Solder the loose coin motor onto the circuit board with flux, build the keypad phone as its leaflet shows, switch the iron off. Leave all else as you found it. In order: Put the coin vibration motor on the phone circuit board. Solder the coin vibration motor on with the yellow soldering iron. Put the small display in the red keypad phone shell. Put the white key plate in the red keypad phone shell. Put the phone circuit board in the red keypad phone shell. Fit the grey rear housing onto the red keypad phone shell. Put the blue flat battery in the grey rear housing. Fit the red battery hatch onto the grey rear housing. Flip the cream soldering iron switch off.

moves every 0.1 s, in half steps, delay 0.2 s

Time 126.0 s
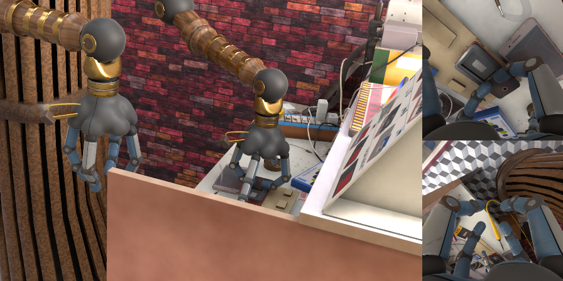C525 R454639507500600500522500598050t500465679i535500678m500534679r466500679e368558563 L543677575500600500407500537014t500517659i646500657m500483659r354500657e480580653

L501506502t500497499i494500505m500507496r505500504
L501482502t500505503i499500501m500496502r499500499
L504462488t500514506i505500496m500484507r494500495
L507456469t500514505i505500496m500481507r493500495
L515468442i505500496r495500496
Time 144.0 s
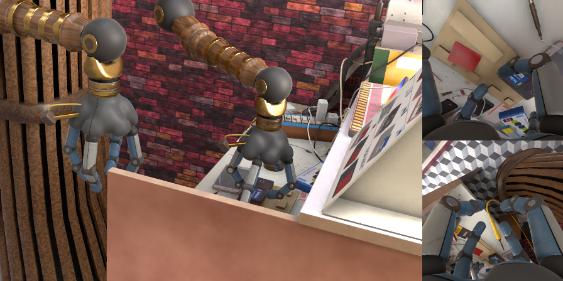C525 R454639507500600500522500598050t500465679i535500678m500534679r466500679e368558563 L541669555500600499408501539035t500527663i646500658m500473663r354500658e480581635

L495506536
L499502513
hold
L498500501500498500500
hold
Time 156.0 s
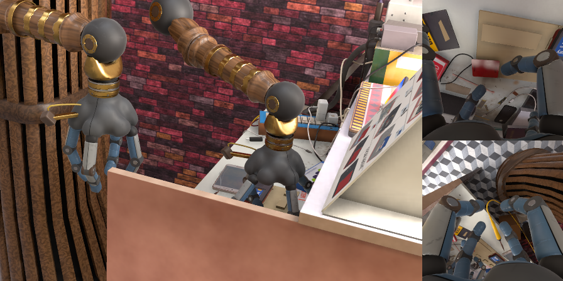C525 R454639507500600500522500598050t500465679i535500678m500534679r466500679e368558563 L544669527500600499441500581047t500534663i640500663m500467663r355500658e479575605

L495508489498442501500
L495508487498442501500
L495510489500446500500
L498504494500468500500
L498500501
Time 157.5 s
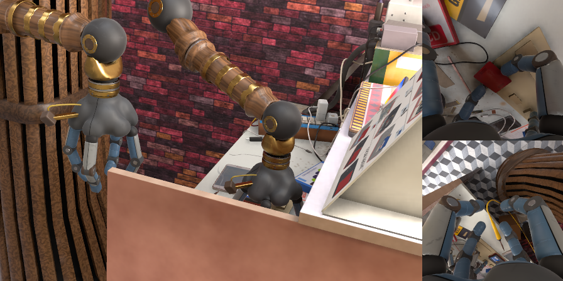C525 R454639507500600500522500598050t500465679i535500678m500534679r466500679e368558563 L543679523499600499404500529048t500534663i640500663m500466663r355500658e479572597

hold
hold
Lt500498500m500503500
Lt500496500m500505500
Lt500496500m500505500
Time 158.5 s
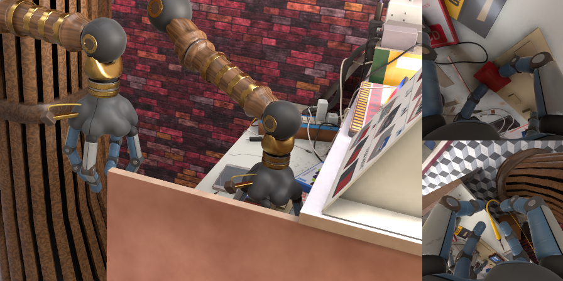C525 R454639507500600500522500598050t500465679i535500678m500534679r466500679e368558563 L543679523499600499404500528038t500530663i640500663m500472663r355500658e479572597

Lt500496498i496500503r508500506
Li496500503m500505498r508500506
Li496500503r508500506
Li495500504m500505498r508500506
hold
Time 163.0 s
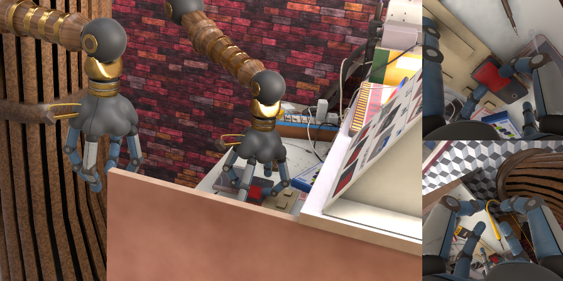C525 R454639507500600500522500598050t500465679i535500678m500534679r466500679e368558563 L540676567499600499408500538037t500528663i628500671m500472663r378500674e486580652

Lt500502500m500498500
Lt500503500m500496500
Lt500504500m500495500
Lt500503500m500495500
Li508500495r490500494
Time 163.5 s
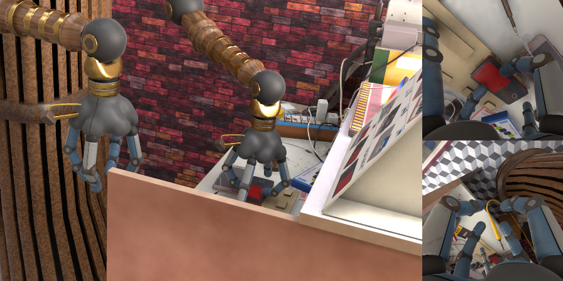C525 R454639507500600500522500598050t500465679i535500678m500534679r466500679e368558563 L540676567499600499408500538042t500531663i628500672m500470663r378500674e486580652

Li507500495m500499500r483500490
Li513500490r481500488
Li510500492r487500490
Li509500492r493500494
Li506500495r496500496
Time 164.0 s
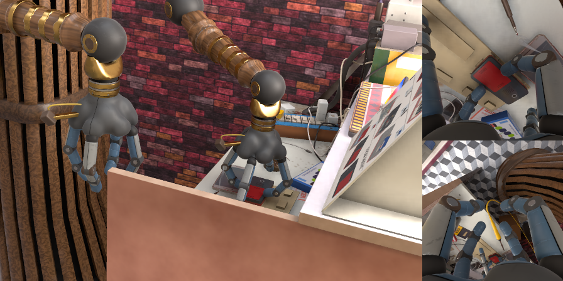C525 R454639507500600500522500598050t500465679i535500678m500534679r466500679e368558563 L540676567499600499408500538048t500533663i638500664m500466662r360500663e486580652

L500496500
L500492500
L498486501
L499488503
L499494503
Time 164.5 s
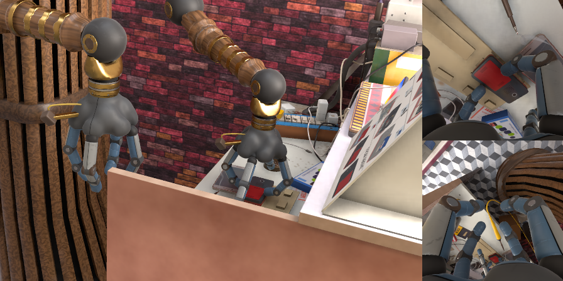C525 R454639507500600500522500598050t500465679i535500678m500534679r466500679e368558563 L540675567499600499408500538048t500533663i646500658m500466662r359500662e486580652

hold
hold
L498500501t500498500m500503500
L498502501t500492500m500508500
Lt500489500m500512500
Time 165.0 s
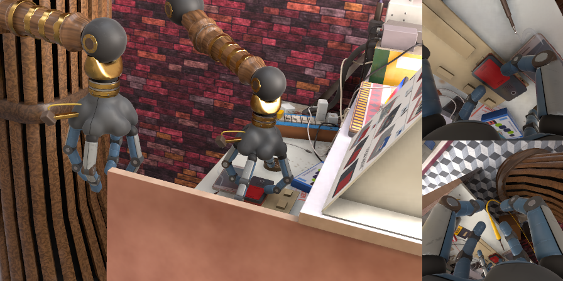C525 R454639507500600500522500598050t500465679i535500678m500534679r466500679e368558563 L540674567499600499408500538047t500533663i646500658m500466662r359500662e486580653

L500502500m500512500
L500502500502500499500t500495500m500507500
Lt500495500m500505500
L498500501t500495500m500504500
L498502501t500498498m500505497r496500496
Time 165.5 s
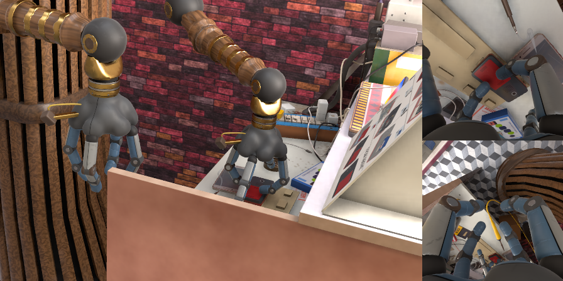C525 R454639507500600500522500598050t500465679i535500678m500534679r466500679e368558563 L540675567500600499408500538023t500522663i646500658m500479663r359500662e486580652

L498504501t500492494i497500503m500514491r499500499
L501506502502500499500t500499501i500500499m500500501r497500497
L501510502i501500499m500497503r497500497
L498514501i502500498r494500494
L497516499m500497502
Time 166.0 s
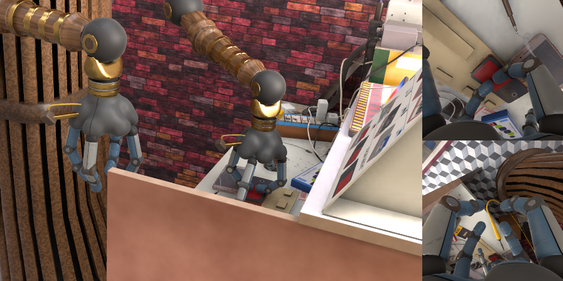C525 R454639507500600500522500598050t500465679i535500678m500534679r466500679e368558563 L540676567500600500408500538008t500515661i644500659m500488660r360500663e485580651

L498520501t500503502m500496502
L498518501t500503503m500496503
Lt500504504m500496504
Lt500501502i499500501m500501501r495500496
Lt500496499i493500506m500508496r498500498
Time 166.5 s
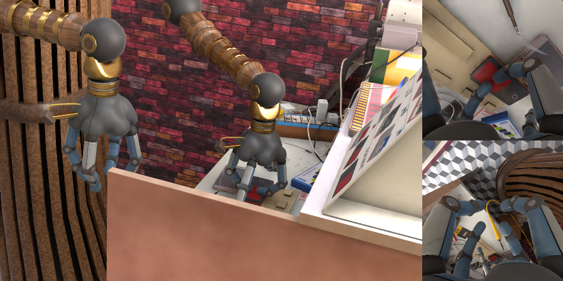C525 R454639507500600500522500598050t500465679i535500678m500534679r466500679e368558563 L540677567500600500408500538010t500515659i646500658m500485659r360500663e485580650

L498512501t500494497m500511493r499500499
L500492500t500499499i496500503m500504497r499500499
L502464499t500509504i503500498m500491504r495500496
L500444500t500514506i506500495m500483508r492500493e511496521
L498440501t500511505r495500496
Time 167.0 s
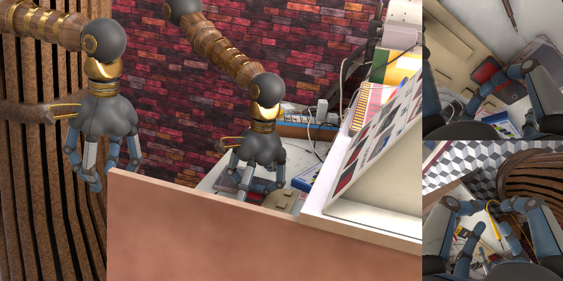C525 R454639507500600500522500598050t500465679i535500678m500534679r466500679e368558563 L540676567500600501408500538000t500512657i640500663m500492655r361500664e485580651

L499462503r496500496
hold
L498498501
Lr499500499
hold
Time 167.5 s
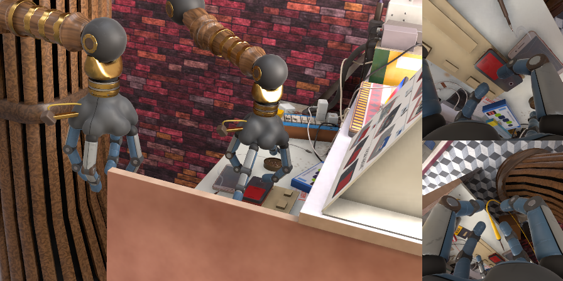C525 R454639507500600500522500598050t500465679i535500678m500534679r466500679e368558563 L540666567500600500408500538029t500525663i645500658m500476662r355500658e487580654

hold
Lt500497501i495500504m500499503r505500505
Lt500486505i475499518m500498512r522499517
Lt500466505i430496532m500495521r571498533
Lt500453496i404495528m499496520r594497529
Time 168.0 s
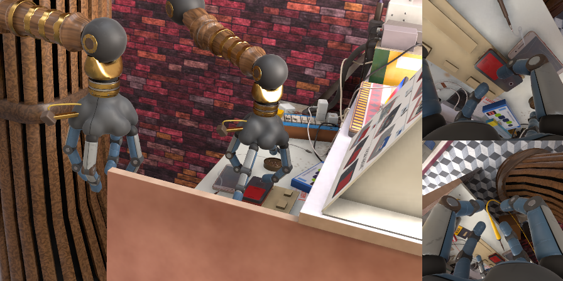C525 R454639507500600500522500598050t500465679i535500678m500534679r466500679e368558563 L540666567500600501408500538028t500523664i643500660m500475665r356500659e487580654

Lt500461490i413496514m499491514r582497515
Lt500476487i447498501m500501505r549498500
Lt500494495m500504501r520499497
Lt500501501i491500497m500506499r507500498
Lt500506505i491502490m500510489r503501491
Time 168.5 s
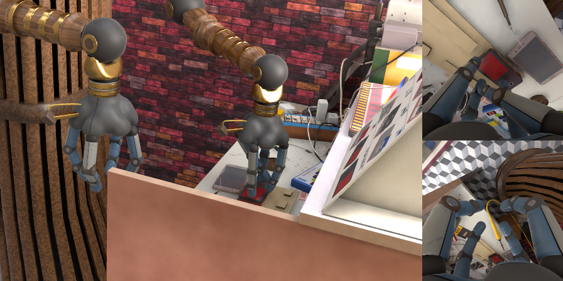C525 R454639507500600500522500598050t500465679i535500678m500534679r466500679e368558563 L540666567500600501408500538000t500472660i537495691m499465690r466496690e487580654

Lt500518513i494504470m501508469r500503473
Lt500525516i499504452m501503451r497503450
Lt500521514i511503455m501496452r487503453
Lt500516510m501500468r486501472
Lt500507503m500495488
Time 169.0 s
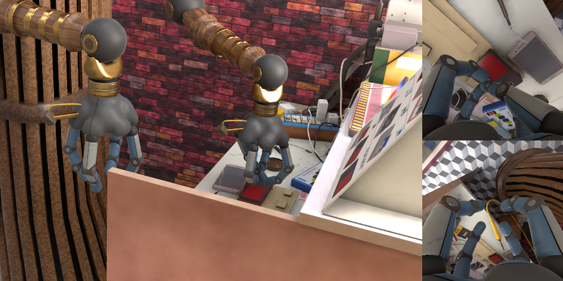C525 R454639507500600500522500598050t500465679i535500678m500534679r466500679e368558563 L540666567500600501408500538000t500489673i523499650m500472655r478499651e487580654

Lt500504502i504500497m500496496r496500497
hold
L500480504t500501501
L501442513
L505436543500496500500
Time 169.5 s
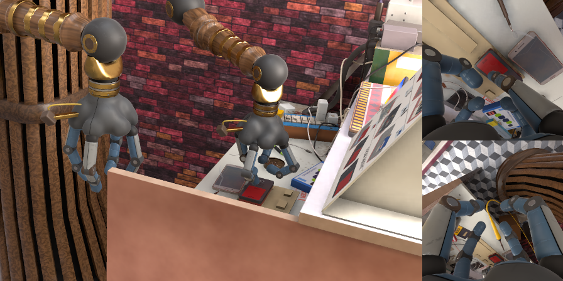C525 R454639507500600500522500598050t500465679i535500678m500534679r466500679e368558563 L540666567500600501408500538014t500500679i534500632m500466632r466500632e487580654

L513462590500492500500e518480592
L518486622500492500500e517470616
L520496632498492501500e506464616
L518500633499490503500e495460608
L518500633501490502500e486458599
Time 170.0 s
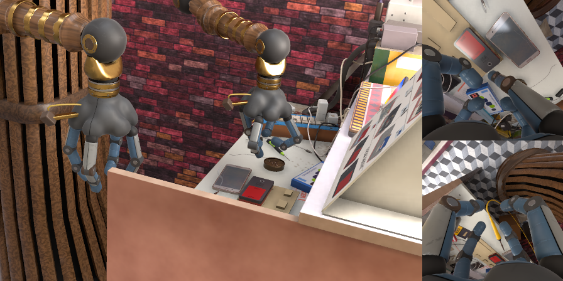C525 R454639507500600500522500598050t500465679i535500678m500534679r466500679e368558563 L543655587501600500406501533015t500500679i535500632m500465632r466500632e490576673

L519498631501490502500e481458592
L516500629501490502500e477456585
L518500629500490500500e472454579
L518500629500490500500e469454571
L519498631500490500500e469456562
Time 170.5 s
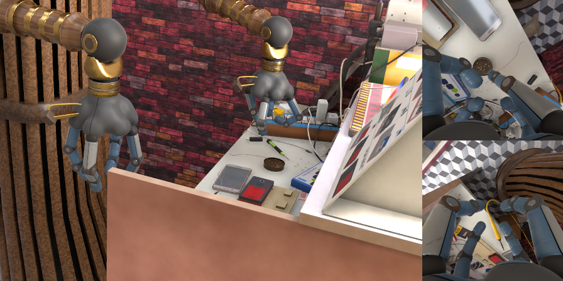C525 R454639507500600500522500598050t500465679i535500678m500534679r466500679e368558563 L549655624500600500403500524015t500500679i535500632m500465632r466500632e486564700

L519498631500492500500e469456556
L518500629500492500500e471458551
L517498627502490499500e475460545
L516498623502490499500e477462540
L515498617500490500500e481466534
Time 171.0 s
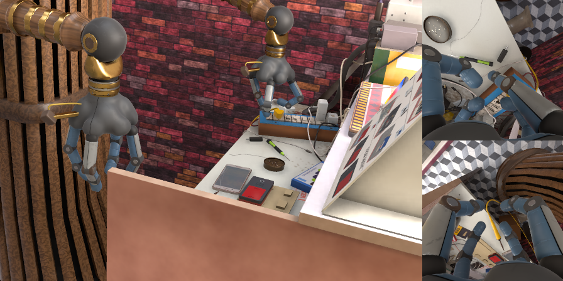C525 R454639507500600500522500598050t500465679i535500678m500534679r466500679e368558563 L555656660500600500401500516015t500500679i535500632m500465632r466500632e477551717

L515504600500492500500e488474522
L511510573e495484513
L504510542502498499500
L502504516502498499500
hold
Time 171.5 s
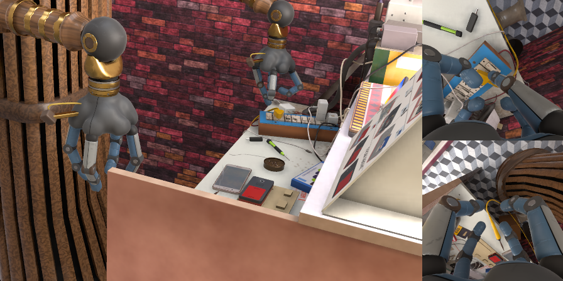C525 R454639507500600500522500598050t500465679i535500678m500534679r466500679e368558563 L559657686500600500400500509015t500500679i535500632m500465632r466500632e473543725

hold
hold
hold
L498500496
L498500494
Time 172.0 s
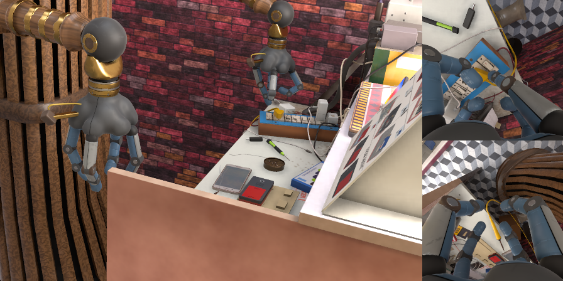C525 R454639507500600500522500598050t500465679i535500678m500534679r466500679e368558563 L559657688500600500400500508015t500500679i535500632m500465632r466500632e473543725

hold
hold
hold
L504516498
L506534500
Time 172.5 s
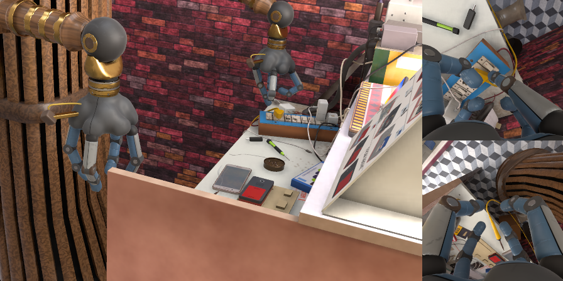C525 R454639507500600500522500598050t500465679i535500678m500534679r466500679e368558563 L559658687500600500400500508015t500500679i535500632m500465632r466500632e473543725

L504532498
L502520499
L500512500
L497506499
L497504497
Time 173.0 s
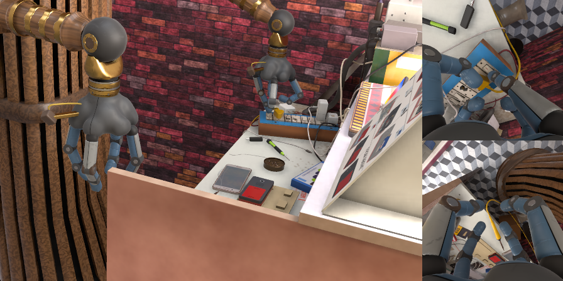C525 R454639507500600500522500598050t500465679i535500678m500534679r466500679e368558563 L560664687500600500400500508015t500500679i535500632m500465632r466500632e475546723

L499500498
L499488498
L499472498t500502501
L499452498t500501500e495478519
L499440498
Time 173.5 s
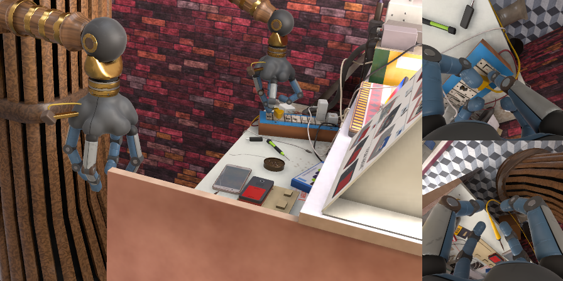C525 R454639507500600500522500598050t500465679i535500678m500534679r466500679e368558563 L560663687500600500400500508015t500500679i535500632m500465632r466500632e474546723

L499458498
hold
hold
hold
L489462494
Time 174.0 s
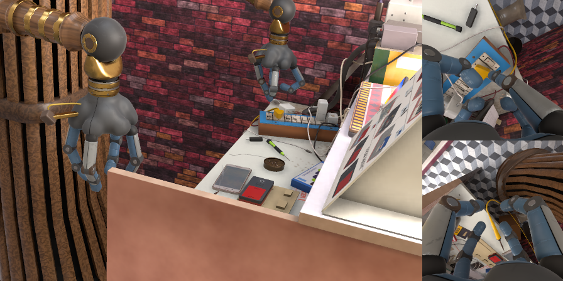C525 R454639507500600500522500598050t500465679i535500678m500534679r466500679e368558563 L560654687500600500400500508016t500501679i535500632m500465632r466500632e473542726

L472430485e452500498
L442442470e429506490
L416468452
L402482445
L399488444
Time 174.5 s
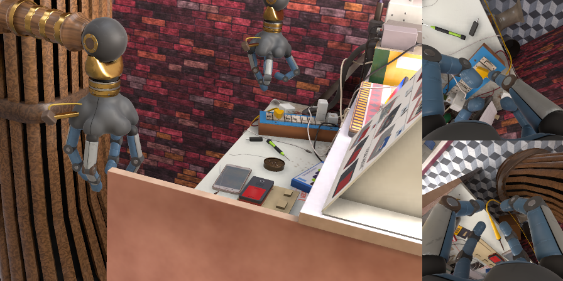C525 R454639507500600500522500598050t500465679i535500678m500534679r466500679e368558563 L551643683501600500400501508016t500501679i535500632m500465632r466500632e464542726

L400490446e436482498
L408492449e445482499
L445494466e469490498
L482498488
hold
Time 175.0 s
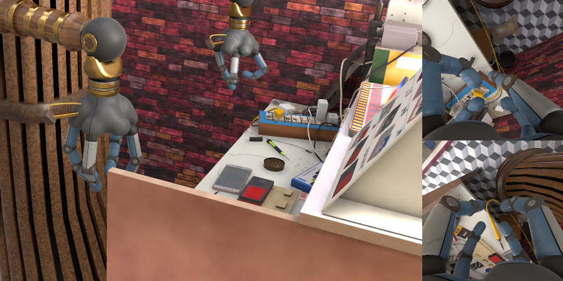C525 R454639507500600500522500598050t500465679i535500678m500534679r466500679e368558563 L525640669501600501400501508016t500501679i535500632m500465632r466500632e445538725

hold
hold
hold
L498498496t500505503i501500505m500499505r499500505
Lt500532510i511500525m500489525r488500525
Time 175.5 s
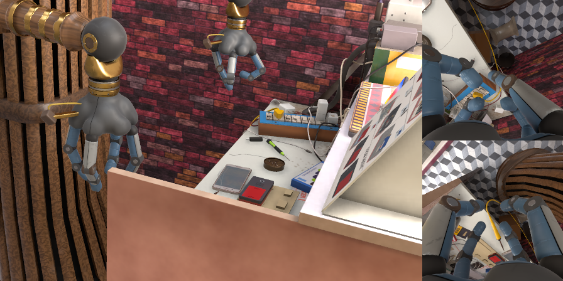C525 R454639507500600500522500598050t500465679i535500678m500534679r466500679e368558563 L525640669500600500400500508016t500501679i535500632m500465632r466500632e444538725

Lt500571511i540500544m500460544r460500544
Lt500584502i559500540m500441540r440500540
Lt500575490i557500521m500443521r443500521
Lm500467504
Lt500519492i519500498m500482498r481500498
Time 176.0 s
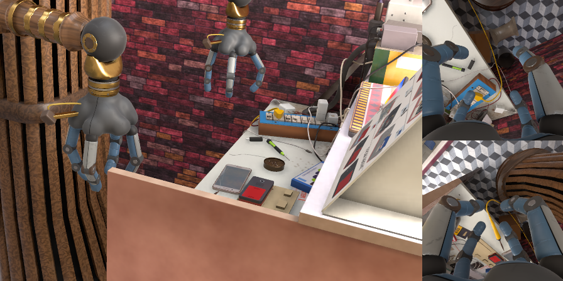C525 R454639507500600500522500598050t500465679i535500678m500534679r466500679e368558563 L525640668500600500400500508143t500580689i582500680m500418680r418500679e444538725

Lt500505497
hold
hold
hold
hold
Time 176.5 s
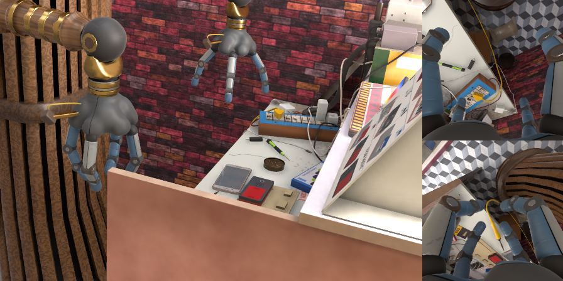C525 R454639507500600500522500598050t500465679i535500678m500534679r466500679e368558563 L525640668500600500400500508195t500610679i610499679m500391679r391500679e444538725

hold
hold
hold
hold
hold
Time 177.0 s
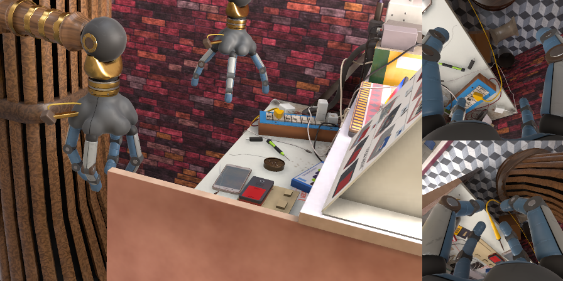C525 R454639507500600500522500598050t500465679i535500678m500534679r466500679e368558563 L525640668500600500400500508195t500610679i610499679m500391679r390500679e444538725

hold
hold
hold
hold
hold
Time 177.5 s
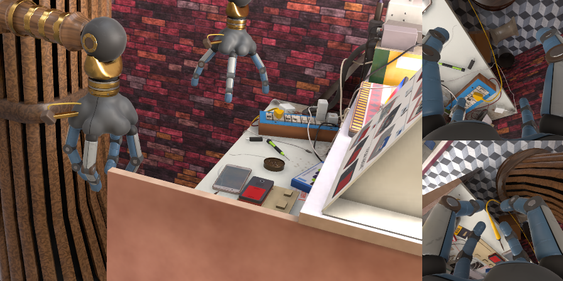C525 R454639507500600500522500598050t500465679i535500678m500534679r466500679e368558563 L525640668500600500400500508195t500610679i610499679m500391679r390500679e444538725

hold
hold
